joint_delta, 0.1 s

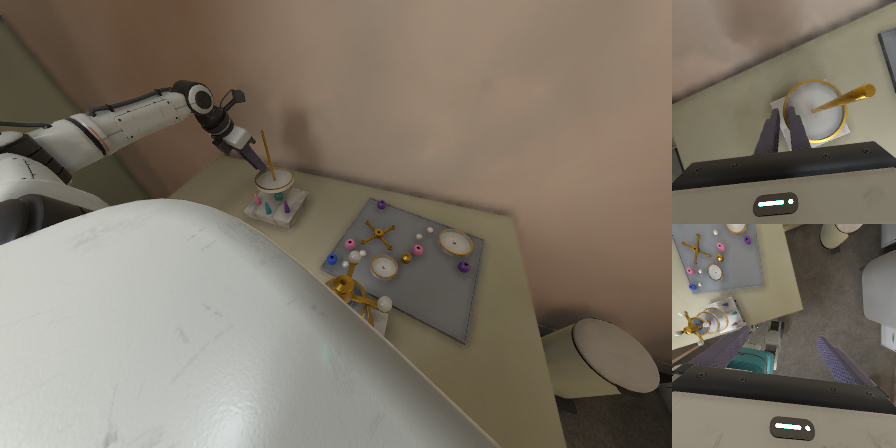R joints 157 38 -115 101 -37 102 -123, 325 -181 474, 0 0 -100, 0 -100 0, 128. L joints 118 105 -117 88 85 -65 -6, 390 663 145, 42 8 -91, 17 -99 0, 16. Torso joints 357. Base. Head 45 49. Camera 126 55 563, 47 46 -75, 70 -71 0

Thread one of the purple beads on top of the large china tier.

L536498552505489412503500 B500500500
